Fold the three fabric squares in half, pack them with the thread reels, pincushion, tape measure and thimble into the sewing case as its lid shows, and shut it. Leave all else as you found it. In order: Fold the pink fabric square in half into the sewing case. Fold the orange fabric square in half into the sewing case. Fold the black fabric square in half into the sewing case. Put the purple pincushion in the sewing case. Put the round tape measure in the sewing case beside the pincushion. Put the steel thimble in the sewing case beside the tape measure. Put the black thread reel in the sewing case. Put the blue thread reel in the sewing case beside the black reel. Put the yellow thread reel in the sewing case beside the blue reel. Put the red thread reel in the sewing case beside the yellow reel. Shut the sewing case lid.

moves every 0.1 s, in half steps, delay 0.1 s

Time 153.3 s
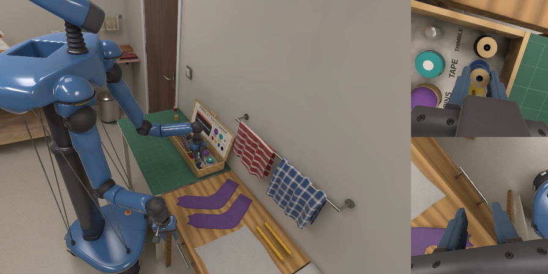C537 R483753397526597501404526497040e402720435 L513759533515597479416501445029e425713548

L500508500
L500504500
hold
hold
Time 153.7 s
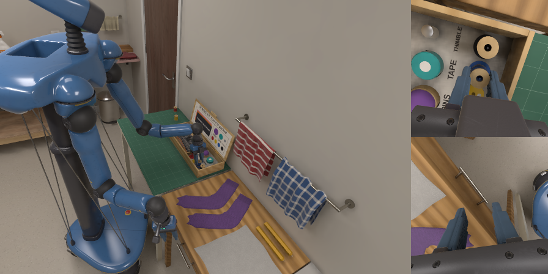C537 R483753397526597501404526497040e402720435 L513762533515597479416501445029e425713548

hold
L500498500500500500510
L500498500500500500507
hold
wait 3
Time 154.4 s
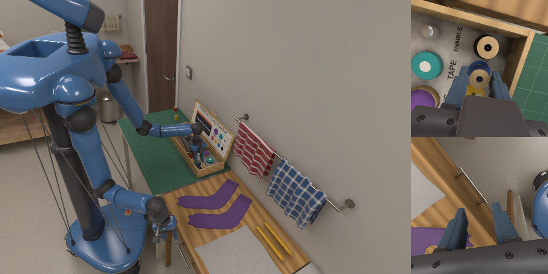C537 R483753397526597501404526497040e402720435 L513762533515597479416501445037e425713548

hold
hold
L498480502
L496460504
L495454510500498500500
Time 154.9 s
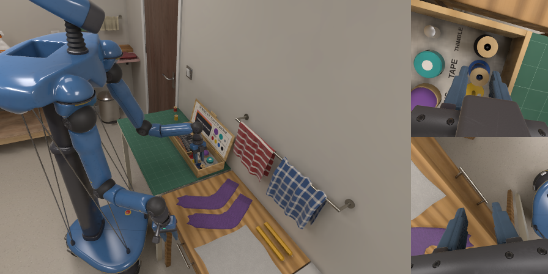C537 R483753397526597501404526497040e402720435 L513759533515597479416501445036e425713548

L490460525500496502500
L479468554498492502500
L469478581498490500503
L468488589500490500500
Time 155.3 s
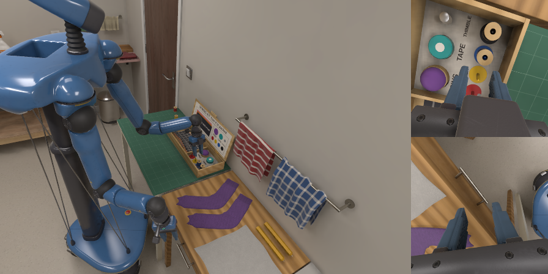C537 R483753397526597501404526497040e402720435 L509750542515597479419500441036e424713550

L468496589500488500500
L467498585500484500500
L469500581502482500504
L471500581502482502500
